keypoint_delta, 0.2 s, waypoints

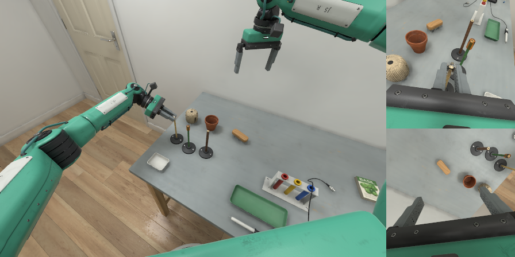R 215 262 548, 0 100 0, -99 0 -17, 110. L -96 510 556, 84 50 -22, -25 0 -97, 15. Camera 1474, 0 73 69, 100 0 0

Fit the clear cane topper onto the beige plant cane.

R500500500501500500501501500 L500506501503500512496500483
